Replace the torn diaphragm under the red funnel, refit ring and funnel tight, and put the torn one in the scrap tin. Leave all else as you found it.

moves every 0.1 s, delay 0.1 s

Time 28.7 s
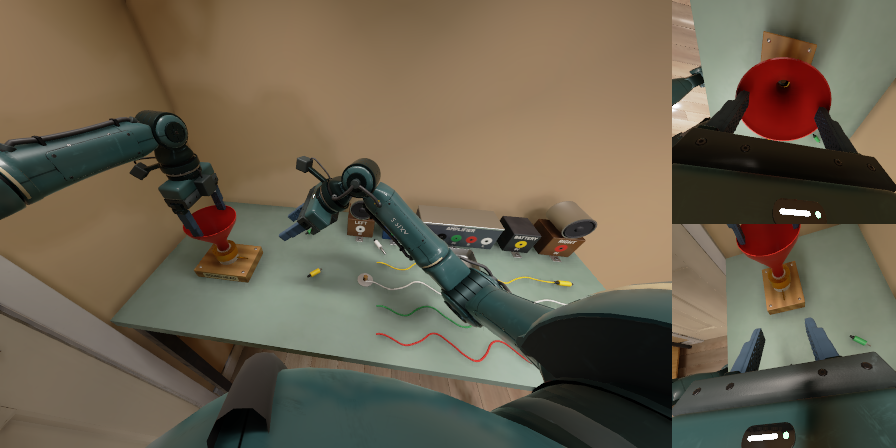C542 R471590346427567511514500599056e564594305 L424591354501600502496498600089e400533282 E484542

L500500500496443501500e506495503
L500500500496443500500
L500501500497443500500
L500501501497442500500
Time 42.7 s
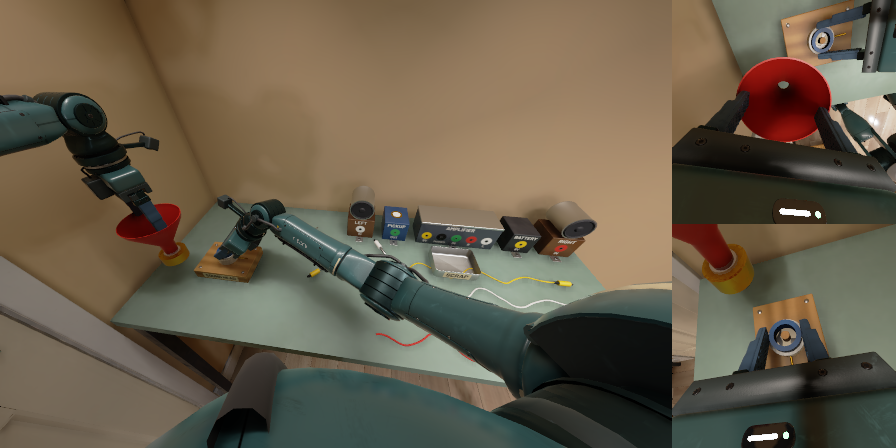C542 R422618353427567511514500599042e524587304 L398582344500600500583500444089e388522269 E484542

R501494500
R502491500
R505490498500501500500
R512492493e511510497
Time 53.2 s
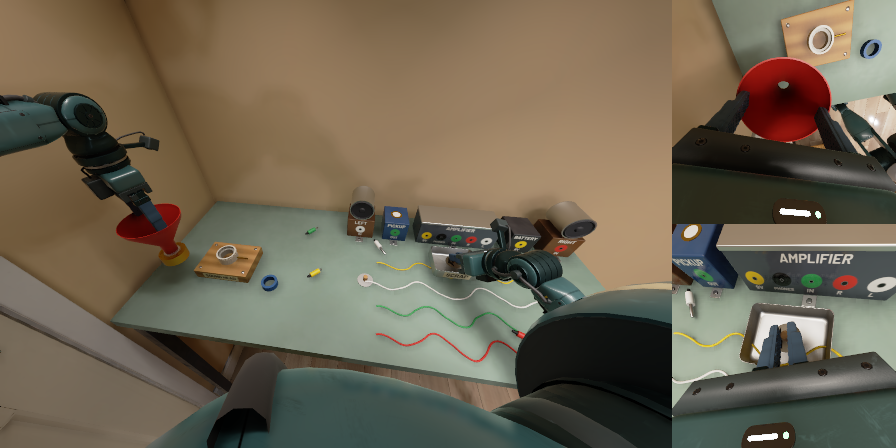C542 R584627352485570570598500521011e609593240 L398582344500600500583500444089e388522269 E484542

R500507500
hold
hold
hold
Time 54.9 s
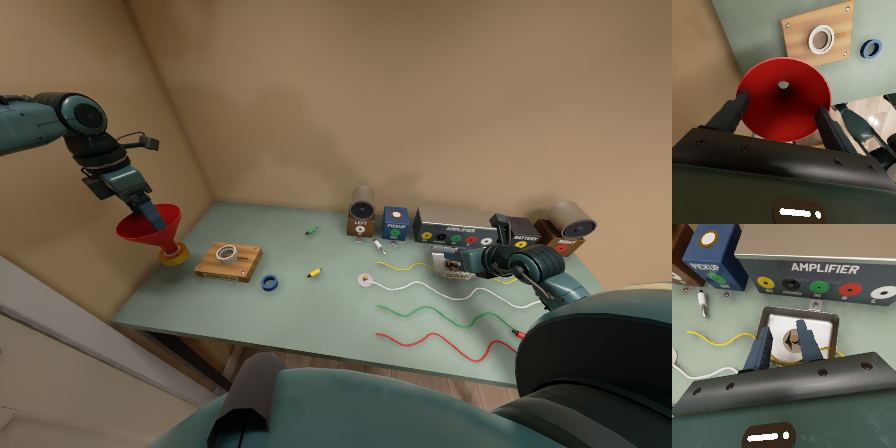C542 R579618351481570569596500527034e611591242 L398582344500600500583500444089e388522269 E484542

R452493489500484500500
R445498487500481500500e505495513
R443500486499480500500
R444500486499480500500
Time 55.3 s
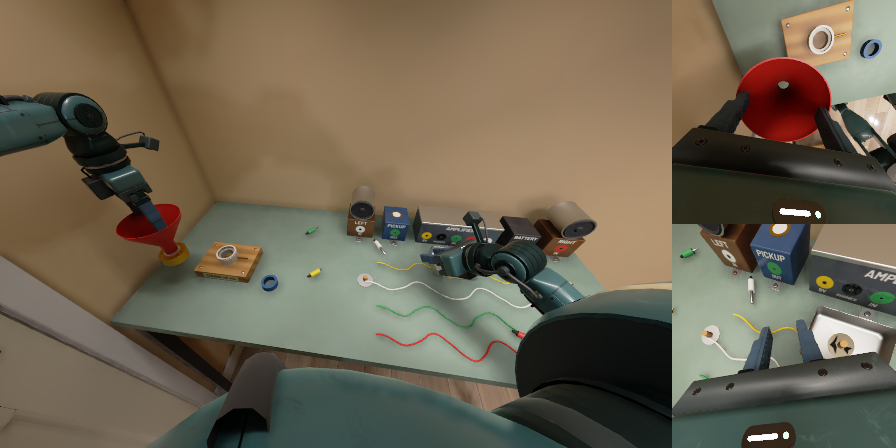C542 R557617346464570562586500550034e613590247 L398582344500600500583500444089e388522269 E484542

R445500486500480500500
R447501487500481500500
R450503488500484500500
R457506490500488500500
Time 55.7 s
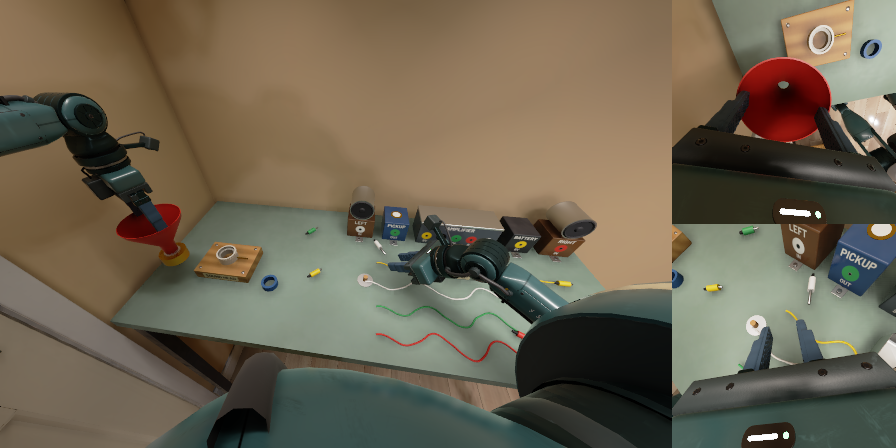C542 R534617340450570550570499571034e611592257 L398582344500600500583500444089e388522269 E484542

R465508492500491501500
R475507494500495501500
R485506497
R493504499
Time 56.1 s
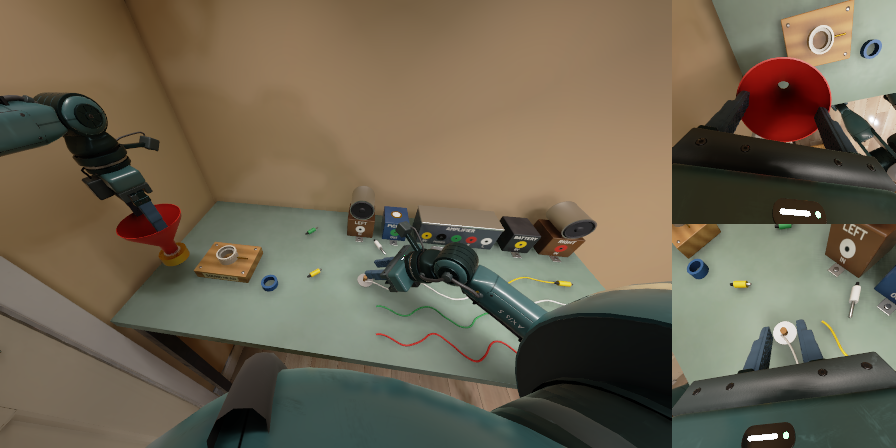C542 R523620338445570546564500577034e606596261 L398582344500600500583500444089e388522269 E484542

hold
hold
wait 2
R499502500500500500492
R498504501
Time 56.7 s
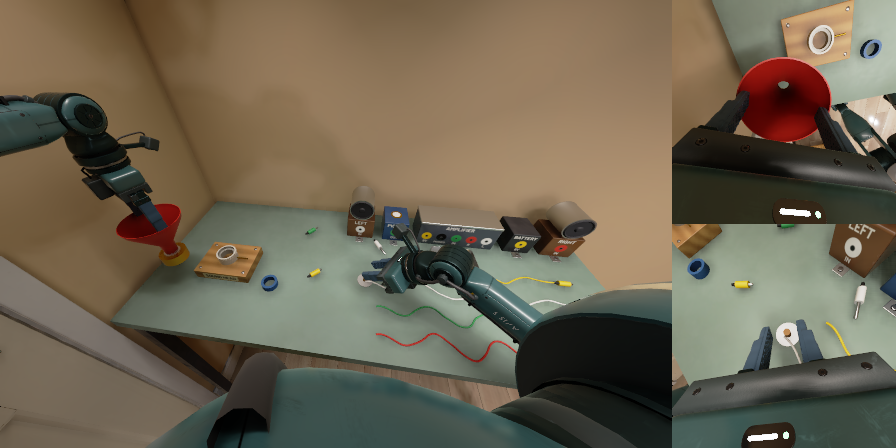C542 R522621338445570546564500577031e605597261 L398582344500600500583500444089e388522269 E484542

R496508503
R495511504
R496513504
R496513503
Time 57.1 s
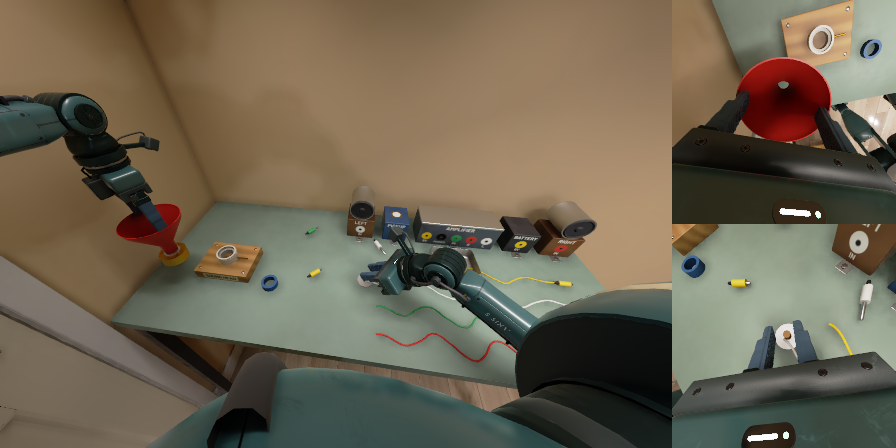C542 R520625339445570546564500577026e603599261 L398582344500600500583500444089e388522269 E484542

R498512502
R499509501
R500507500
R500504500
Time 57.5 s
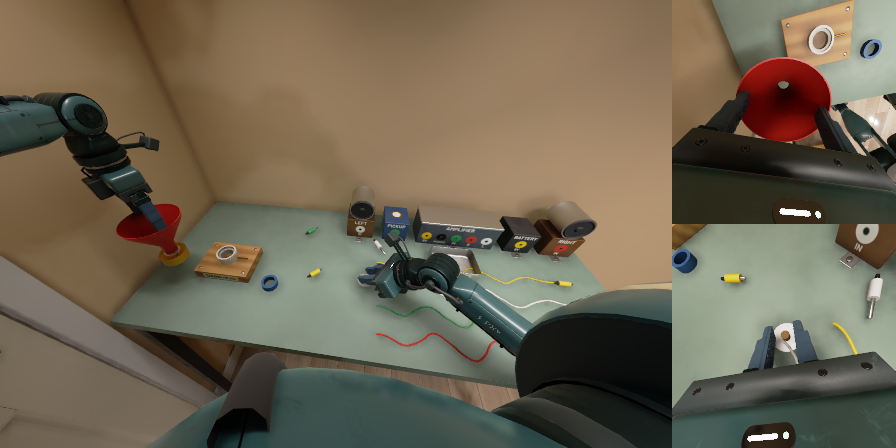C542 R520630339445570546564500577026e601600260 L398582344500600500583500444089e388522269 E484542

R500502500
hold
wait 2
R500500500500500500482
hold
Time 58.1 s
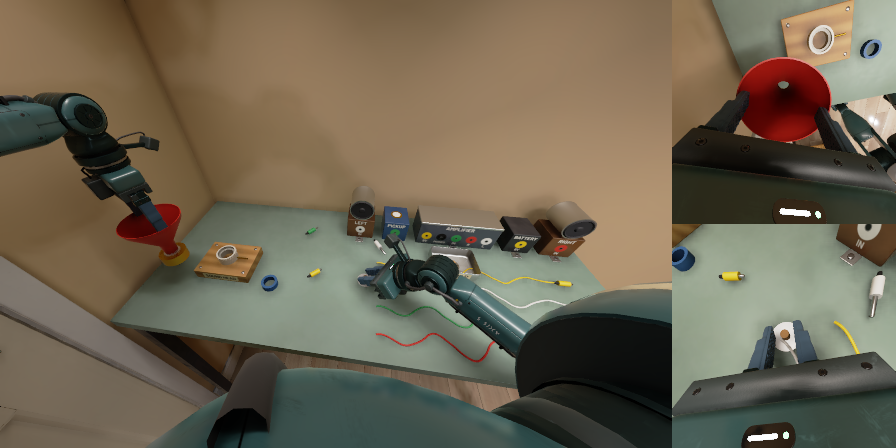C542 R520630339445570546564500577026e601600260 L398582344500600500583500444089e388522269 E484542

hold
hold
hold
hold
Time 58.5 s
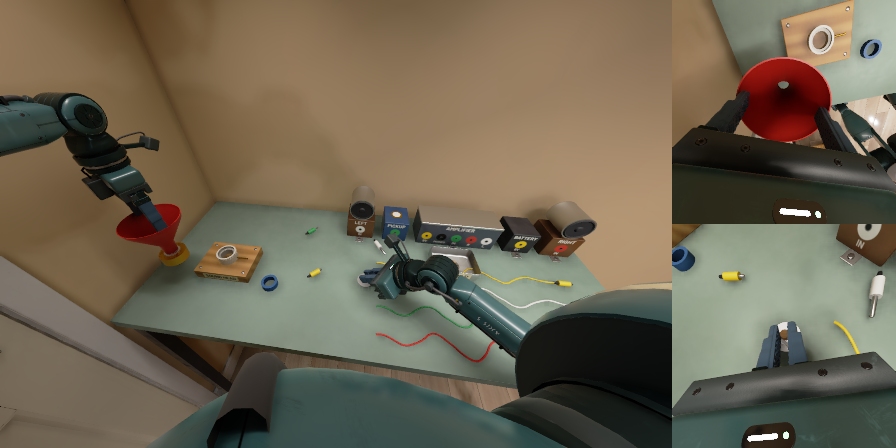C542 R520630339445570546564500577011e601600260 L398582344500600500583500444089e388522269 E484542

R499500501
R498500502
R495499504
R492499506
R490497507
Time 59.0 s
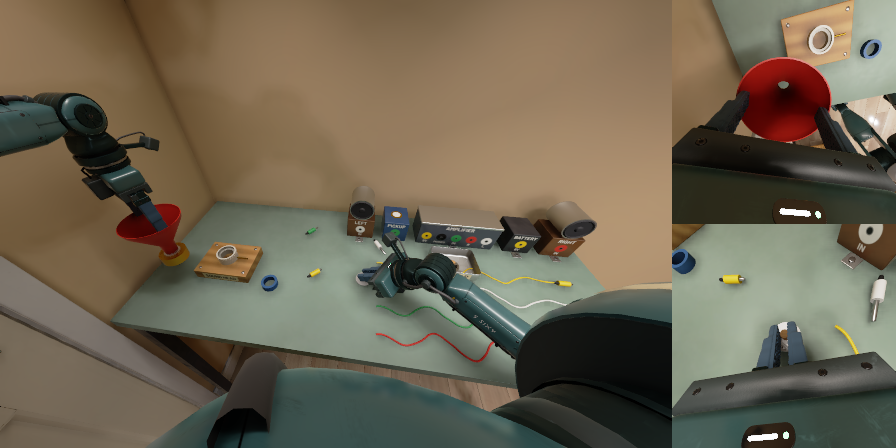C542 R517630341445570546564500577011e599602262 L398582344500600500583500444089e388522269 E484542

R487493508
R482486507
R477480505
R471476504500499500500
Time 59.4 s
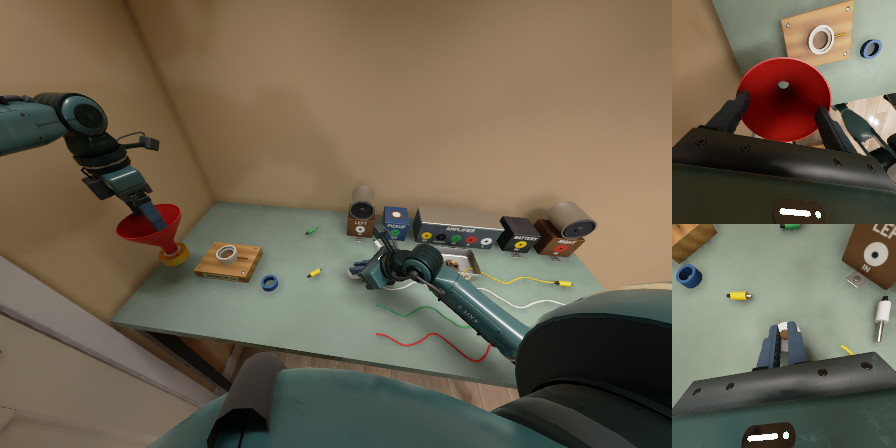C542 R511626344445570546564500577011e595604266 L398582344500600500583500444089e388522269 E484542

R464475504500497500500
R457479504500494500500
R451485505500491500500
R446489505500488500500
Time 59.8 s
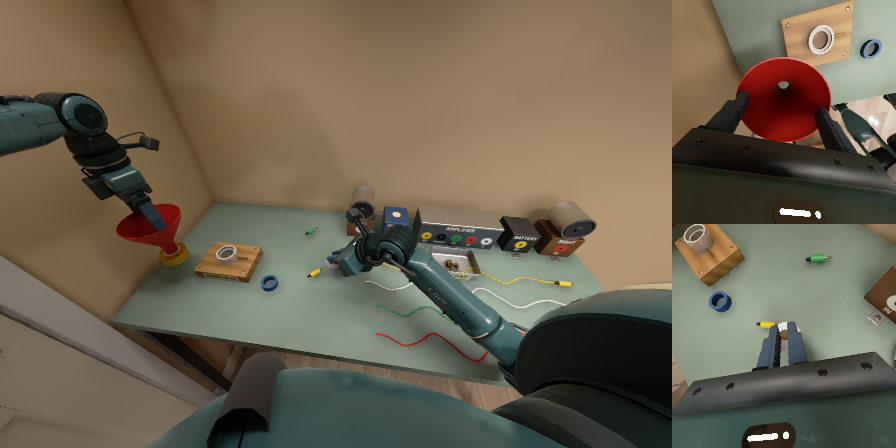C542 R492616346442570541557499582011e579606281 L398582344500600500583500444089e388522269 E484542

R444492505500486500500
R443495505500486500500
R443496505500486501500e456492525
R443495505500486501500e455489522
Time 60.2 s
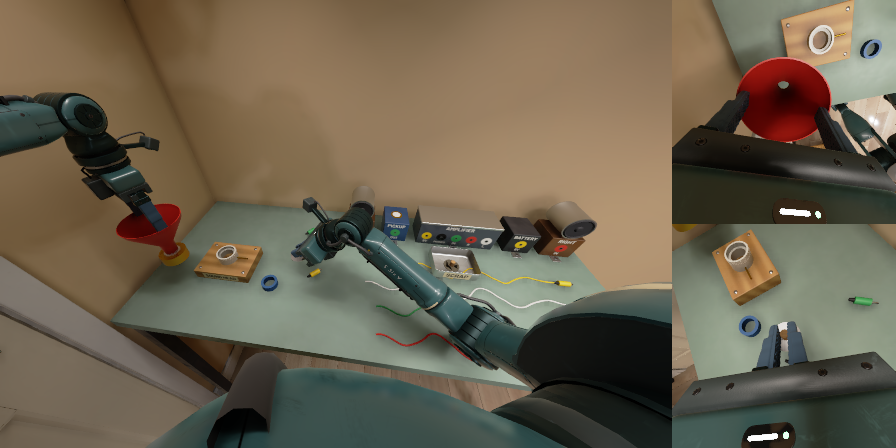C542 R471614348436570530542499591011e566605291 L398582344500600500583500444089e388522269 E484542

R443495505500486500500e454485521
R445496505500488500500
R447497505500489500500
R451499505500491501500
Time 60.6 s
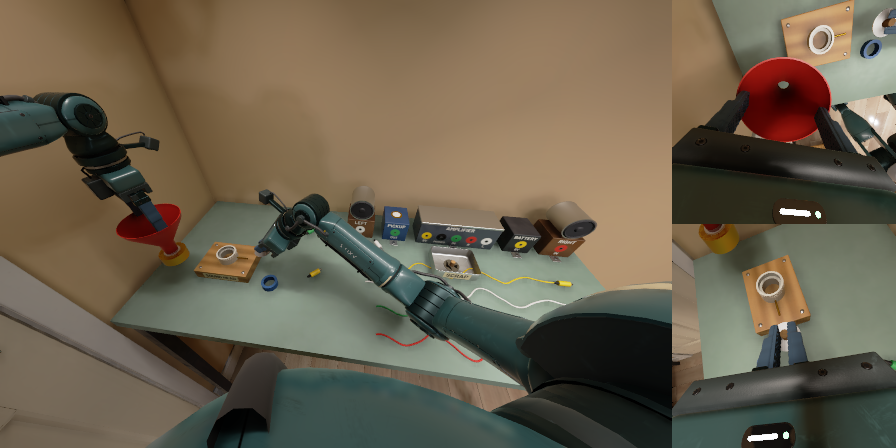C542 R447612350431571517523500597011e546598300 L398582344500600500583500444089e388522269 E484542

R457501504500494501500
R465504503500496500500
R473505503
R480505503500500501500
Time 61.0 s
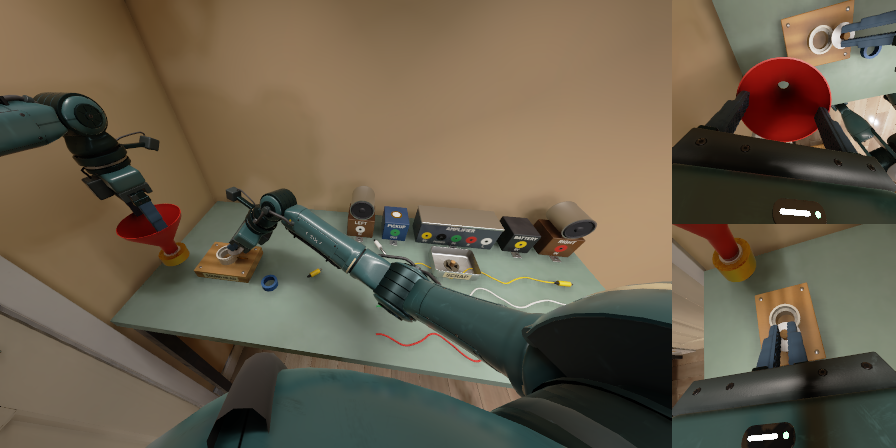C542 R430612352430571510514500599011e530590305 L398582344500600500583500444089e388522269 E484542

R487504502
R494502501
R498501500
hold
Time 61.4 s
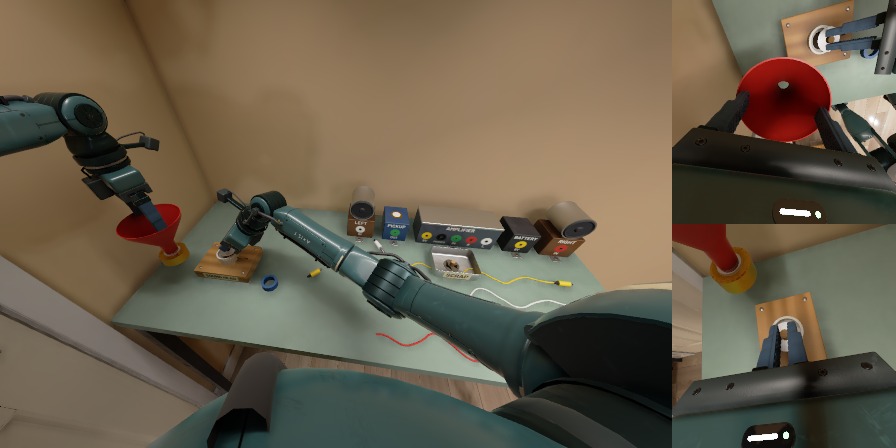C542 R425614352429570511515500599011e525587305 L398582344500600500583500444089e388522269 E484542

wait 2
R500501500
R500502500
R499503500
R498504500
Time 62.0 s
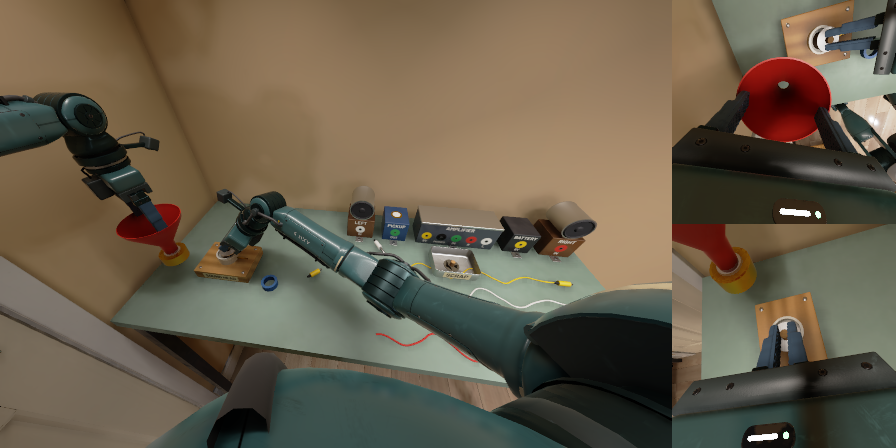C542 R425614352429570511515500599011e525587305 L398582344500600500583500444089e388522269 E484542

R497505499
R497505499
R498505499
R498506499
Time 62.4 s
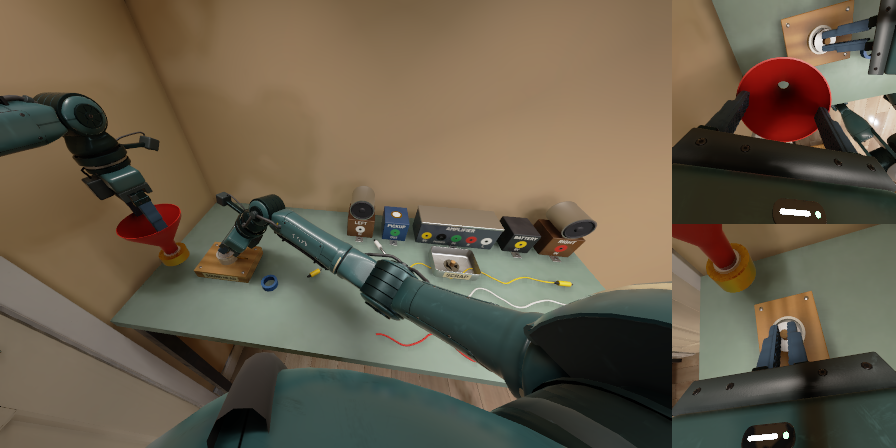C542 R424616352429570511515500599011e524587304 L398582344500600500583500444089e388522269 E484542

R498506499
R500500500
hold
hold
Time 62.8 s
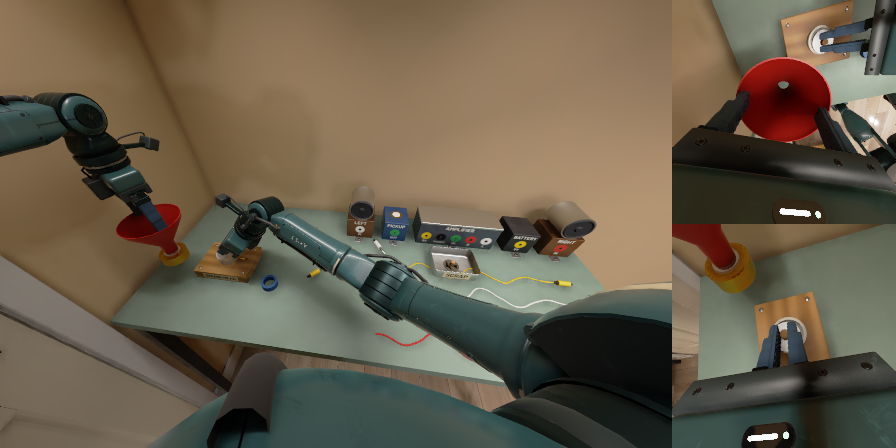C542 R423617352429570511515500599011e524587304 L398582344500600500583500444089e388522269 E484542

hold
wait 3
R499501499
R499503499
R498505499
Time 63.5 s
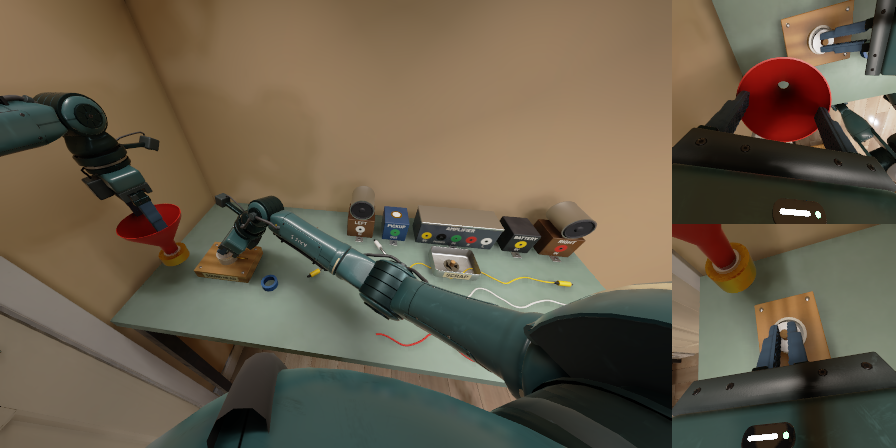C542 R423617352429570511515500599011e524587304 L398582344500600500583500444089e388522269 E484542

R500500500
R501500500
hold
hold
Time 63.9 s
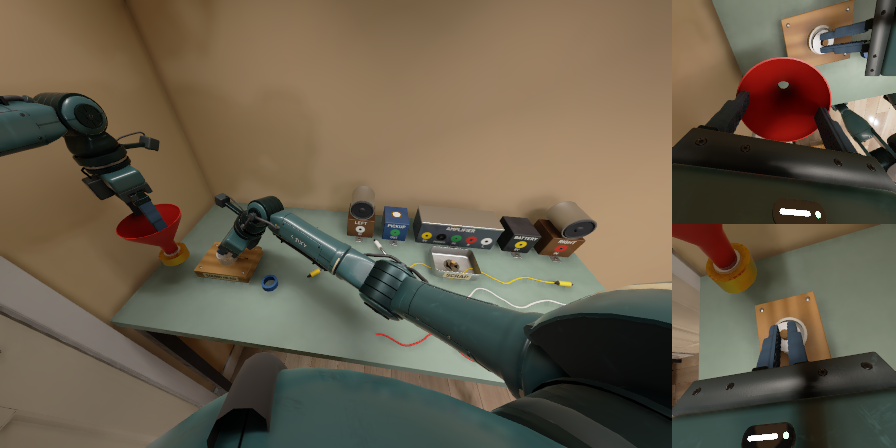C542 R423617352429570511515500599011e524587304 L398582344500600500583500444089e388522269 E484542

hold
hold
hold
R500502500
R499503500
R500500500
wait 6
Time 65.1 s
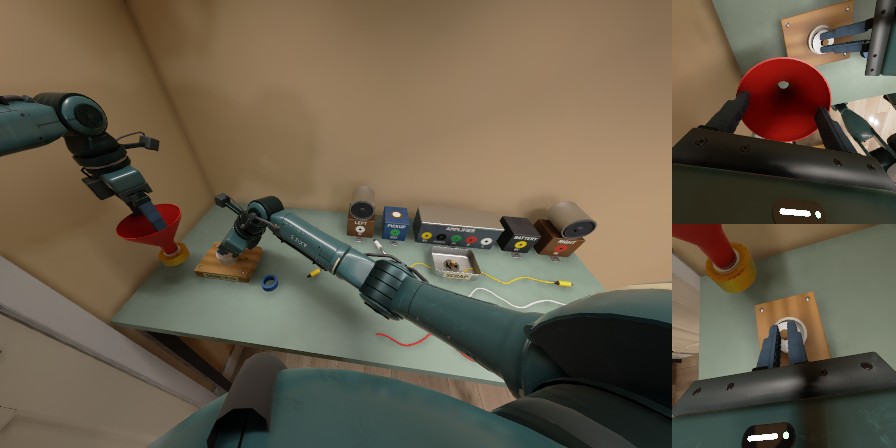C542 R423617352429570511515500599011e524587304 L398582344500600500583500444089e388522269 E484542

R500501500
R500502500
R499504500
R498506500
R500500500
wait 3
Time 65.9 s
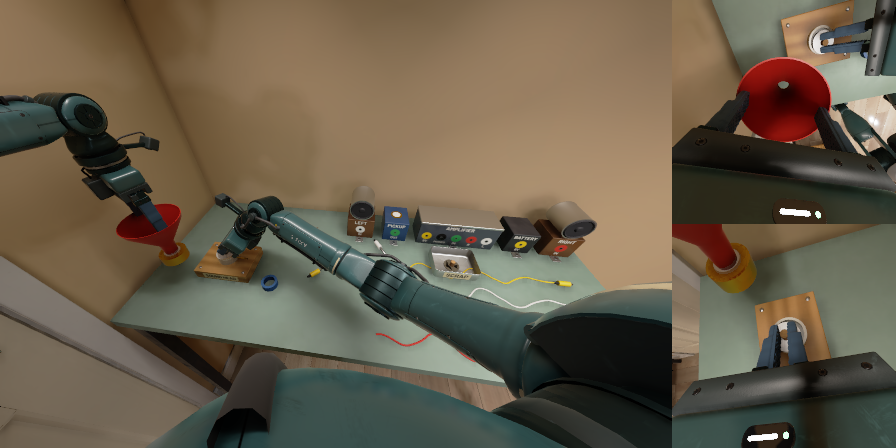C542 R423617352429570511515500599011e524587304 L398582344500600500583500444089e388522269 E484542

hold
hold
R500501500
R500502500
R499504500
R498506500
R500500500
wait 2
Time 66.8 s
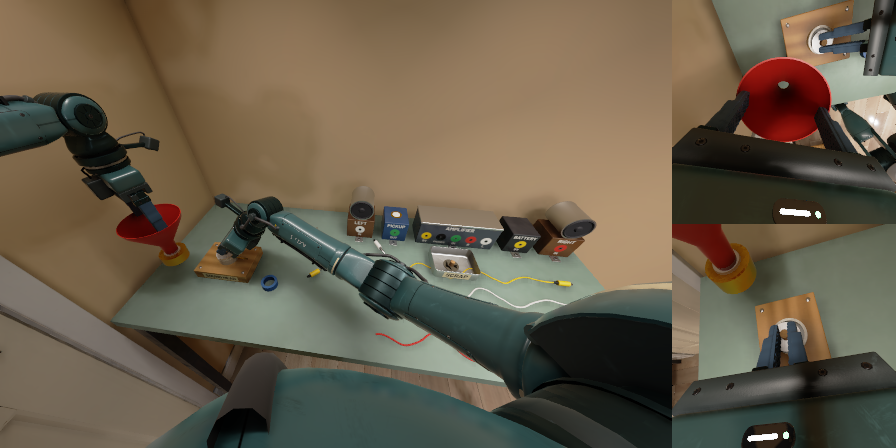C542 R423617352429570511515500599011e524587304 L398582344500600500583500444089e388522269 E484542

hold
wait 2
R501500500
hold
R500499501
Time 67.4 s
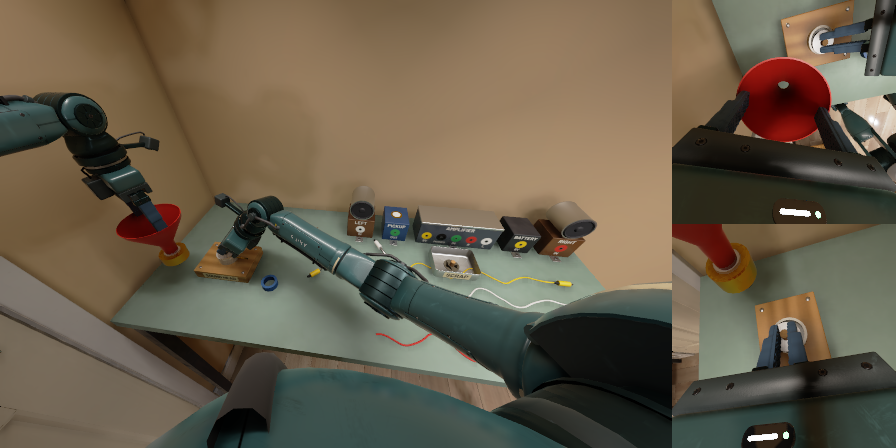C542 R423617352429570511515500599011e524587304 L398582344500600500583500444089e388522269 E484542

hold
R499498502
R499499502
R499499502
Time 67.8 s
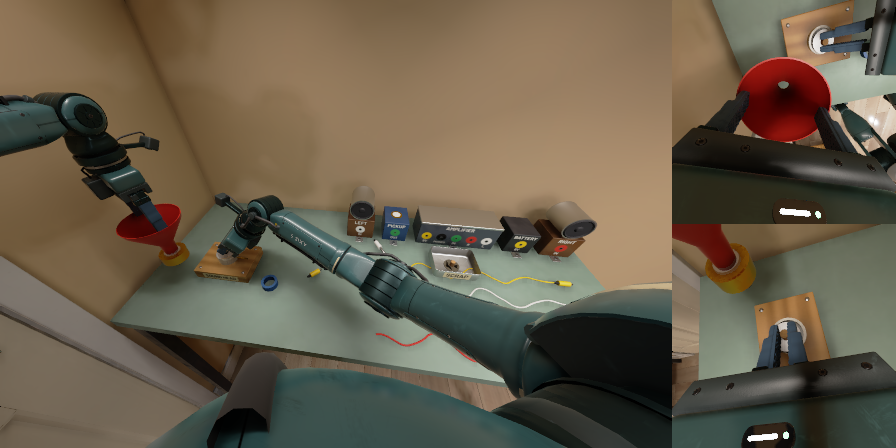C542 R423616352429570511515500599011e524586304 L398582344500600500583500444089e388522269 E484542

hold
R500500501
R500502501
R500504501
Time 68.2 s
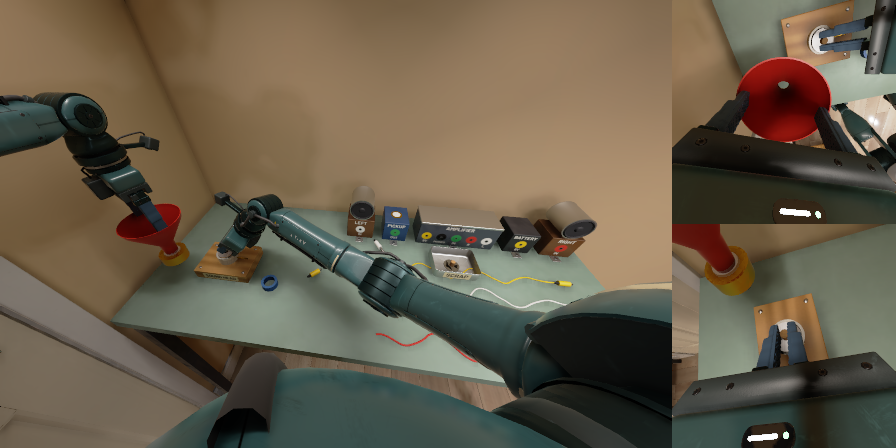C542 R423616353429570511515500599011e523586305 L398582344500600500583500444089e388522269 E484542

R500505500
R500506500
R500504500
R500502500
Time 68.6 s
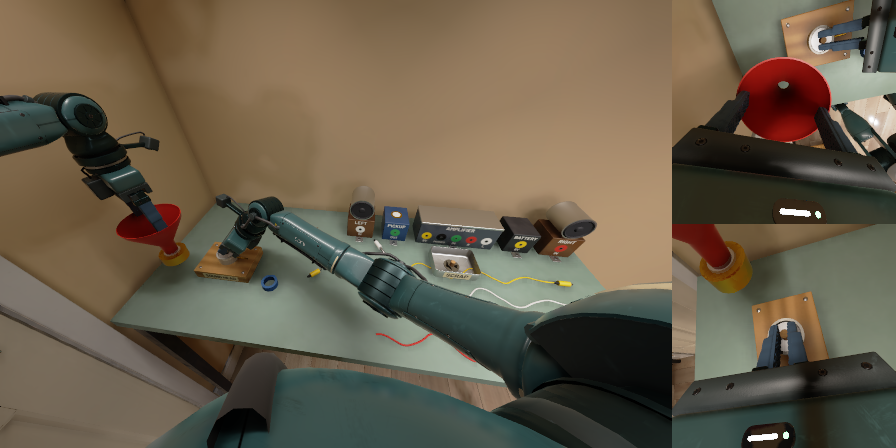C542 R423618353429570511515500599011e523586304 L398582344500600500583500444089e388522269 E484542

hold
hold
R500500500500500500510
R500500500500500500509
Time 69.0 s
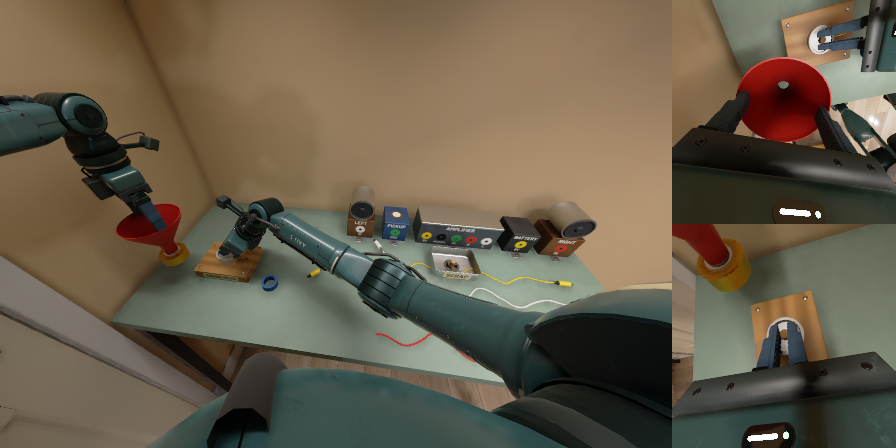C542 R423619353429570511515500599014e523586304 L398582344500600500583500444089e388522269 E484542

hold
hold
hold
R500498500
R500496500
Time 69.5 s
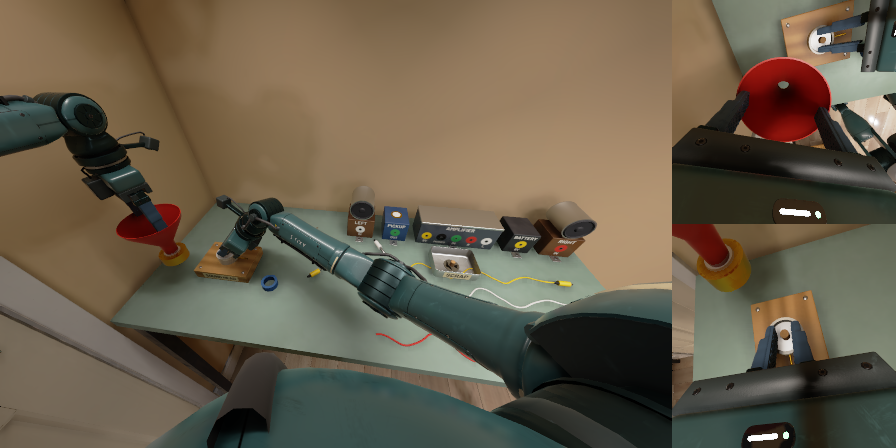C542 R423618353429570511515500599020e523586304 L398582344500600500583500444089e388522269 E484542

R502492499
R504489498
R511489495
R520491490
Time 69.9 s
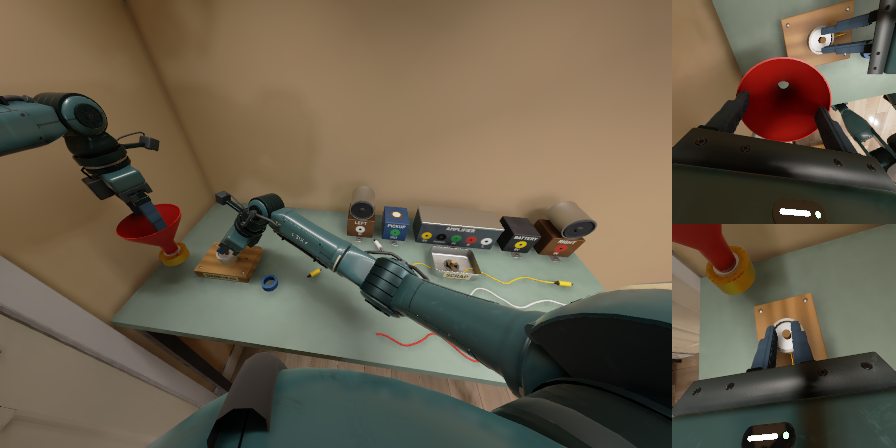C542 R424615352429570511515500599020e524586305 L398582344500600500583500444089e388522269 E484542

R531496485500501501500
R539501480
R544505478500501501500e543527485
R545506478500501501500
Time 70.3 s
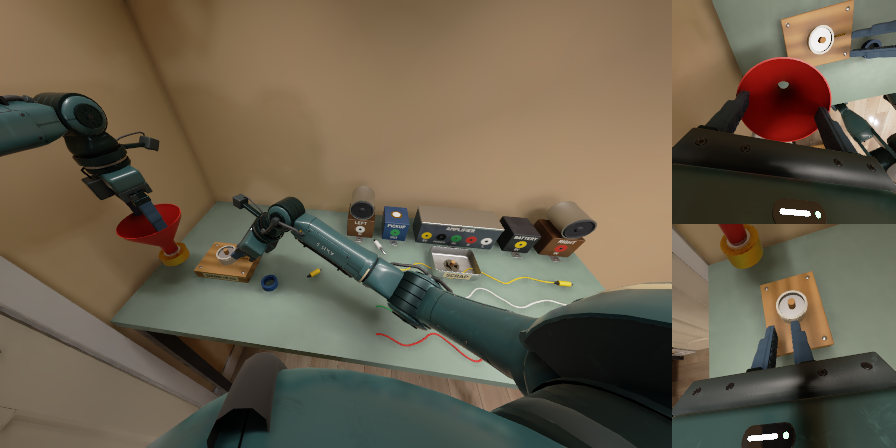C542 R440614344429569512516500599020e542597301 L398582344500600500583500444089e388522269 E484542

R543507479500502501500
R539508480500502501500
R531510484500501501500
R521511489
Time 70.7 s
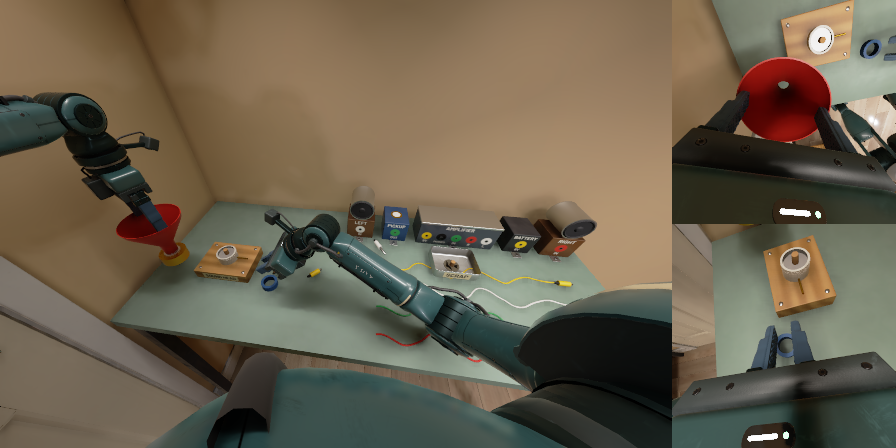C542 R455616336428568514519500598020e555603295 L398582344500600500583500444089e388522269 E484542

R511510495
R504508498
R500505500
hold
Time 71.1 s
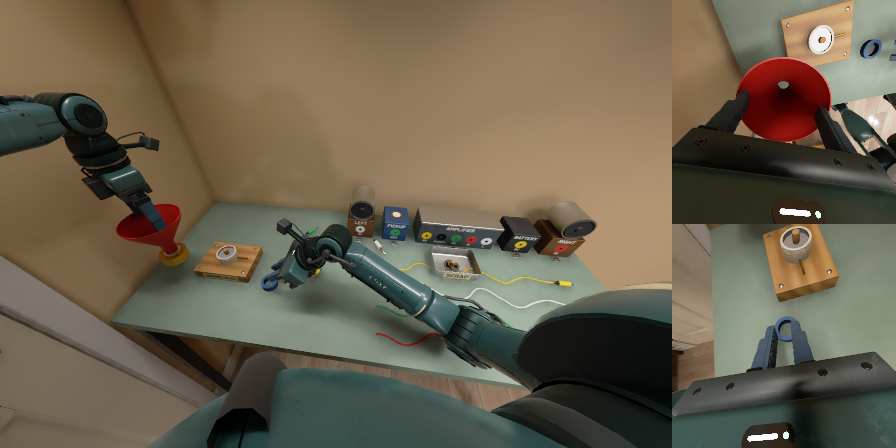C542 R460620334428568514519500598020e562605291 L398582344500600500583500444089e388522269 E484542

hold
hold
R498502500500500501534
R496504501
R493508501
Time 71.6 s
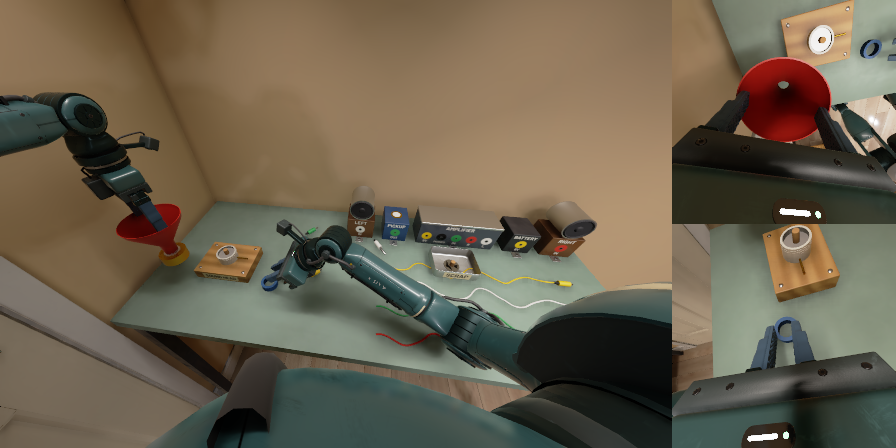C542 R459621334427567514519500598026e562605291 L398582344500600500583500444089e388522269 E484542

R490510502
R490512502
R491514502
R494513501
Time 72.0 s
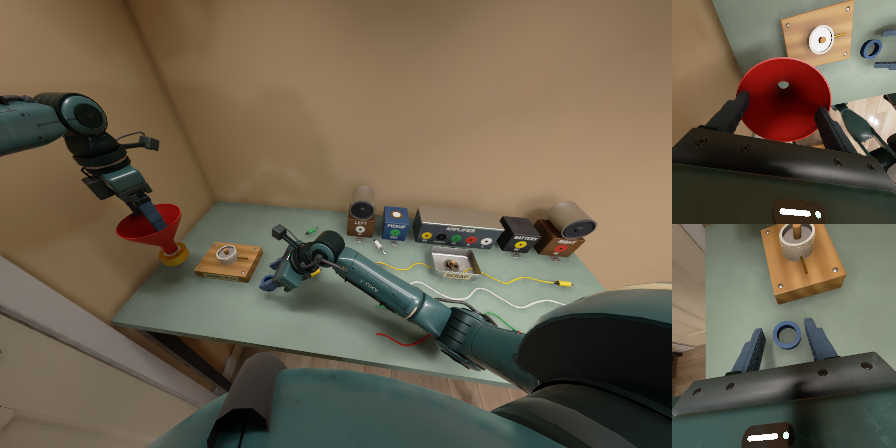C542 R455626335427567514519500598054e559606291 L398582344500600500583500444089e388522269 E484542

R497511501
R499507501
R500505500
hold
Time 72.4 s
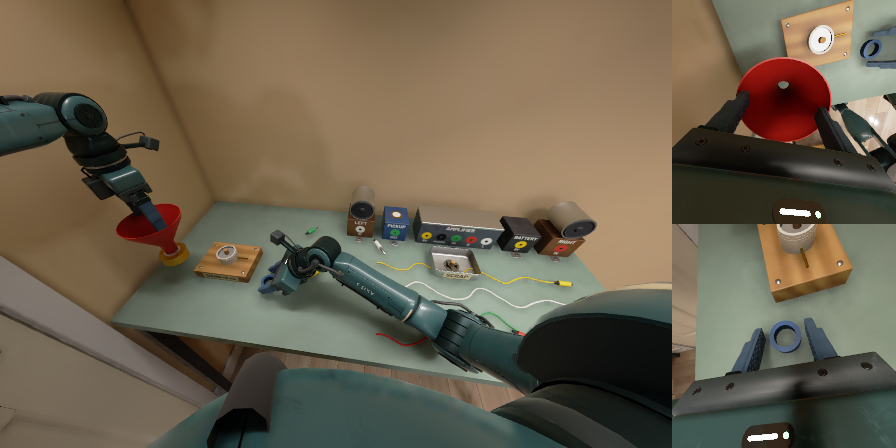C542 R454630336427567514519500598054e557606290 L398582344500600500583500444089e388522269 E484542

hold
hold
R500499500500500500482
hold
hold
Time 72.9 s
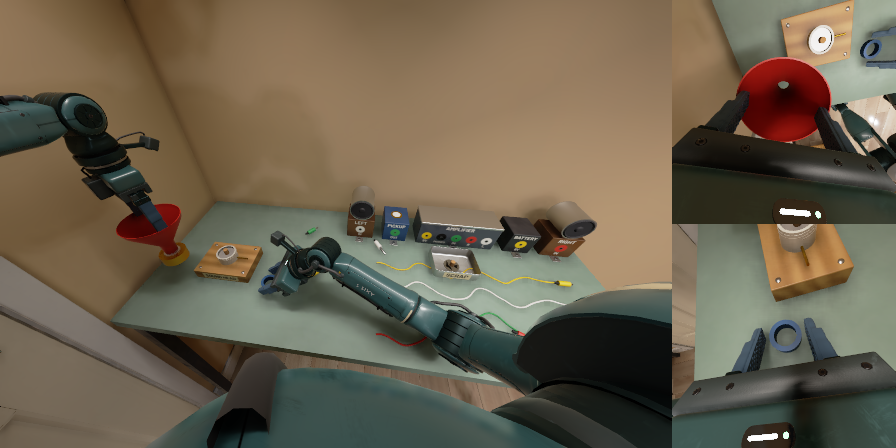C542 R454630335427567514519500598049e557606290 L398582344500600500583500444089e388522269 E484542

hold
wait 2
R500499500
R500496500
R499489501
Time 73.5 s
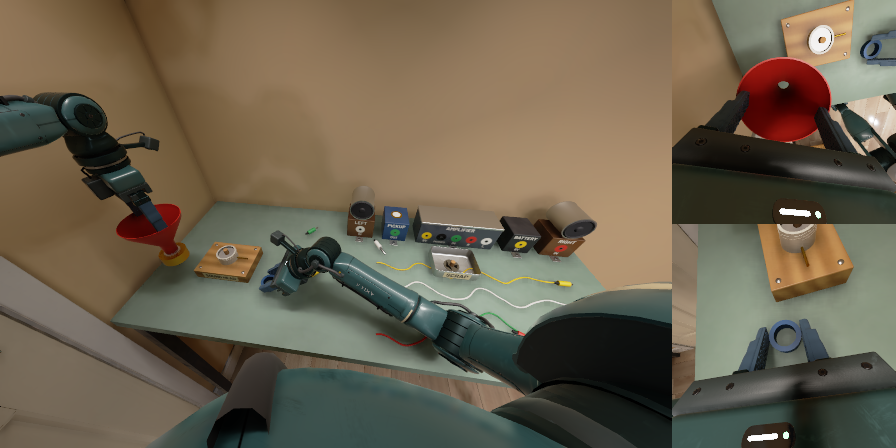C542 R454629335427567514519500598042e557606290 L398582344500600500583500444089e388522269 E484542

R496482503
R489476506
R480471511e476490515
R472471516500499500500e468485518
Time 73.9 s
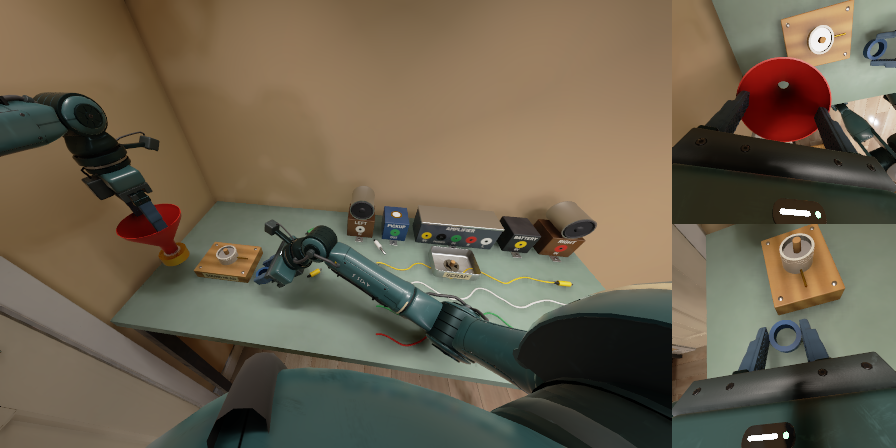C542 R449620338427567514519500598042e552603295 L398582344500600500583500444089e388522269 E484542

R467474521500498500500e463480521
R464481522500498500500
R465489521500498500500
R469497518
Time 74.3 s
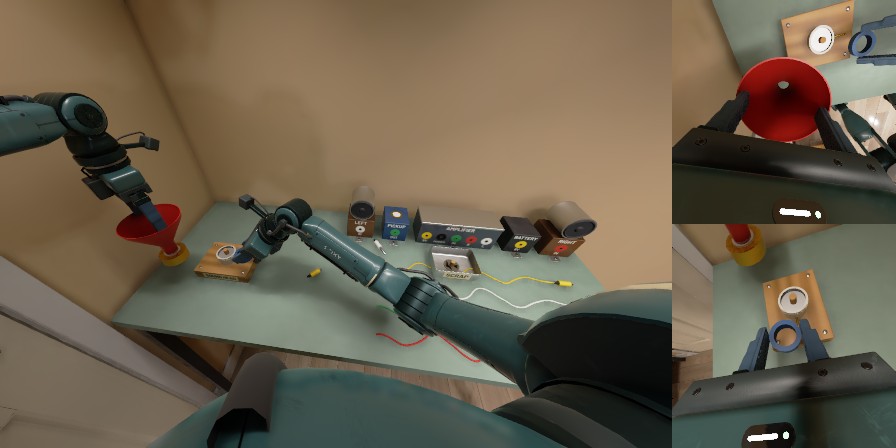C542 R435611347427567511516500599042e536594303 L398582344500600500583500444089e388522269 E484542

R475502514
R482504510
R489504507
R494503503
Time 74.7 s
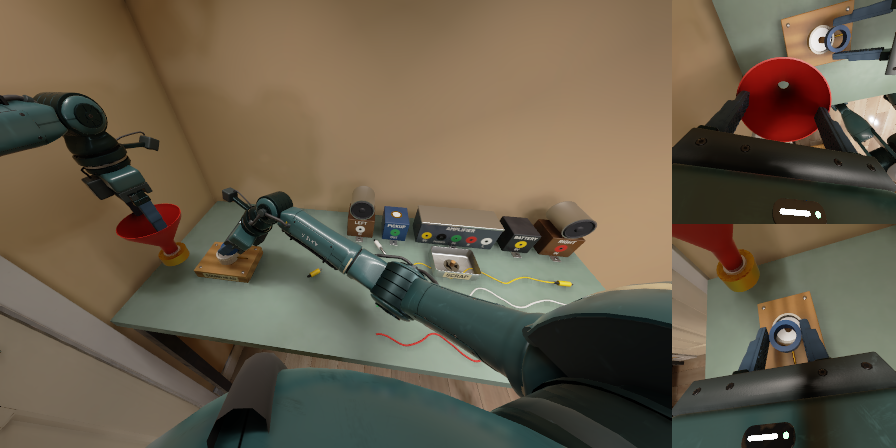C542 R427612352427567511515500599042e529589305 L398582344500600500583500444089e388522269 E484542

hold
hold
R501500500500499500500
hold
hold
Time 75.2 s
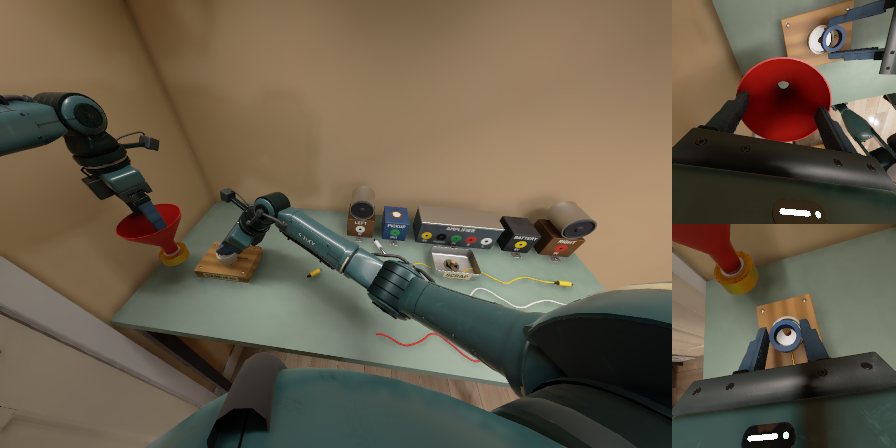C542 R426613352427567511515500599042e528588305 L398582344500600500583500444089e388522269 E484542

hold
R499500501
R498500501
R497500500
R496500500
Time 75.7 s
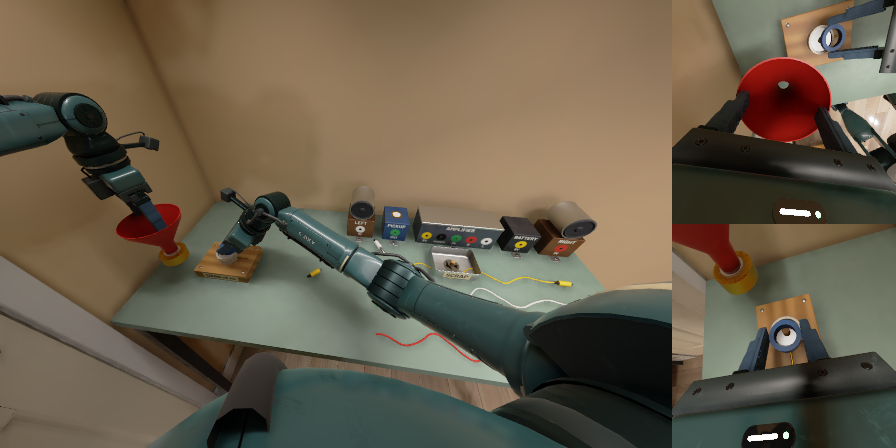C542 R426613353427567511515500599042e527588305 L398582344500600500583500444089e388522269 E484542

R495501500
R494501501
R495501501
R496502501
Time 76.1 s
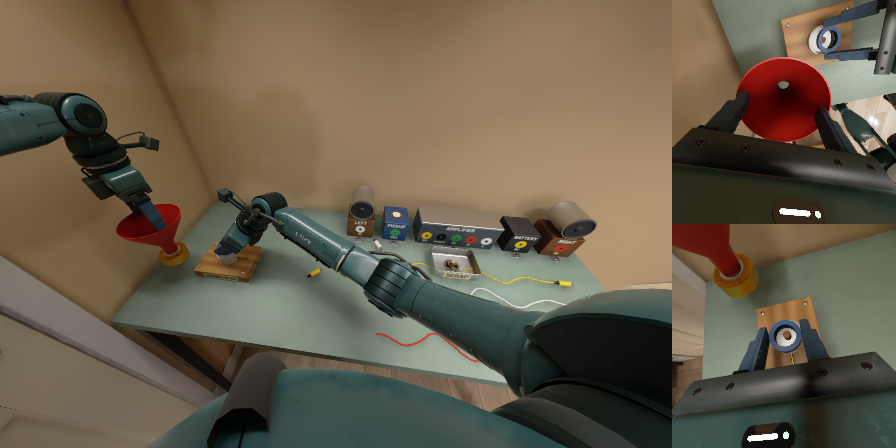C542 R424613353427567511515500599042e525587305 L398582344500600500583500444089e388522269 E484542

R497503500
R498504500
R500505500
R500506500
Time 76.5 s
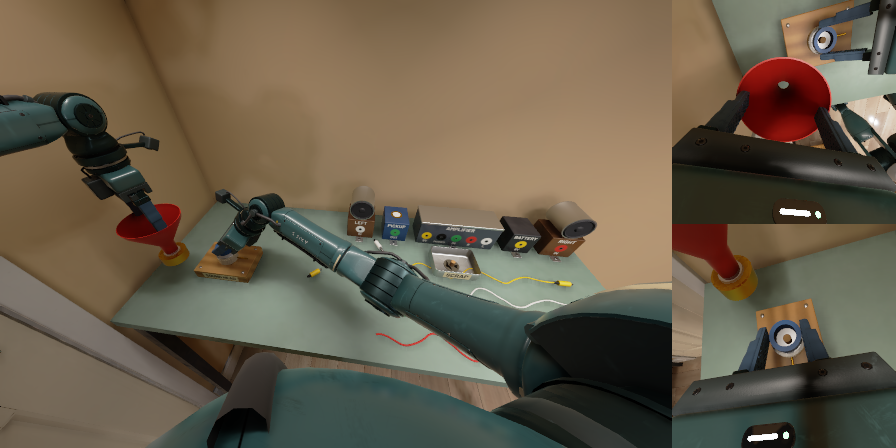C542 R422614353427567511515500599042e524586305 L398582344500600500583500444089e388522269 E484542

R500506500
R500505500
R500504500
R500504500
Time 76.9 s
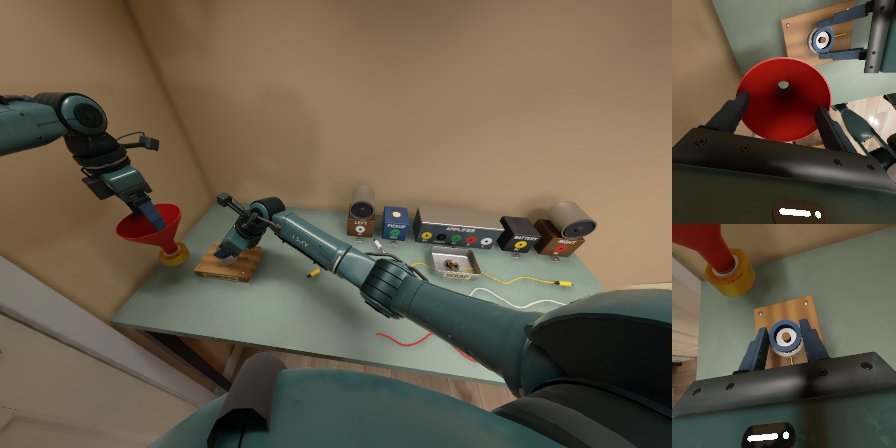C542 R422617353427567511515500599042e524587304 L398582344500600500583500444089e388522269 E484542

hold
hold
hold
R500500500500500500512
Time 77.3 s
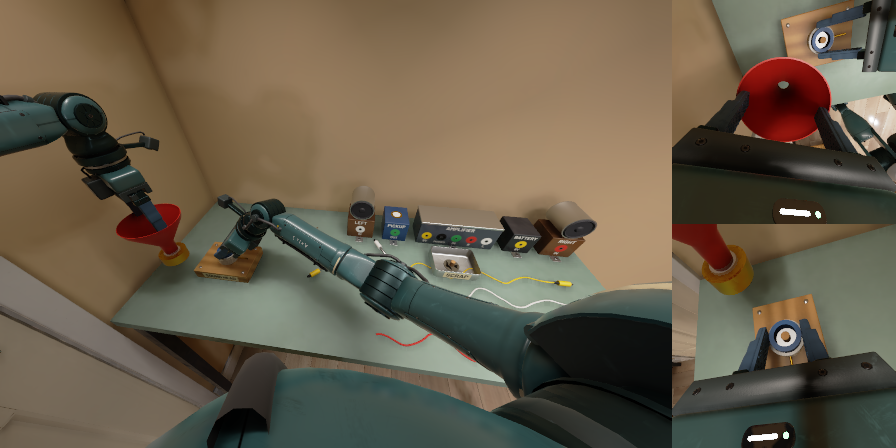C542 R422618353427567511515500599042e524587304 L398582344500600500583500444089e388522269 E484542

hold
hold
hold
R500499500
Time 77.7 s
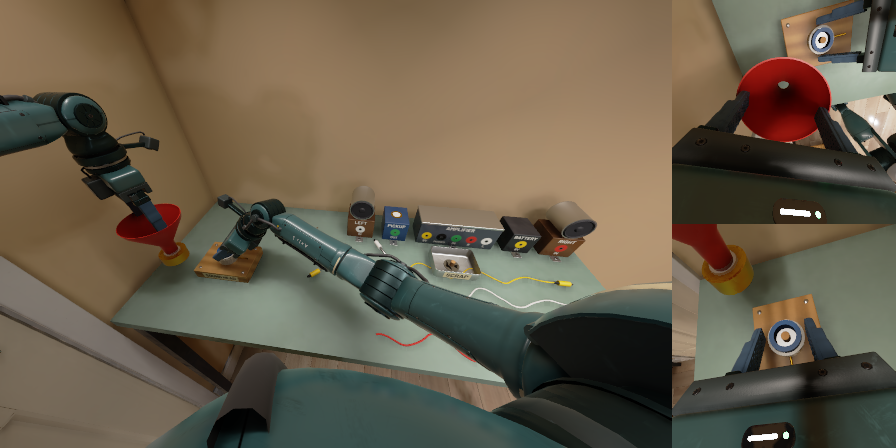C542 R422618353427567511515500599054e524587304 L398582344500600500583500444089e388522269 E484542

R500496500
R504491499
R511486499
R520482497
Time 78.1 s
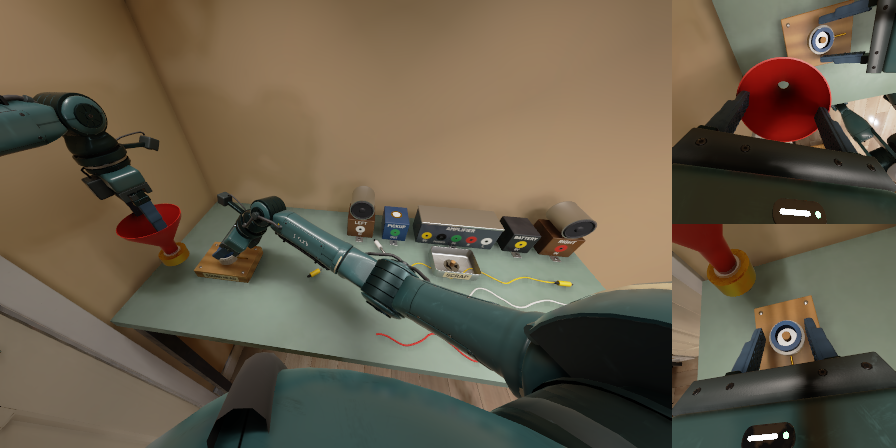C542 R424614353427567511515500599054e526587305 L398582344500600500583500444089e388522269 E484542

R531479495e527512501
R542479494e534514500
R549479493
R552480492 L502500501
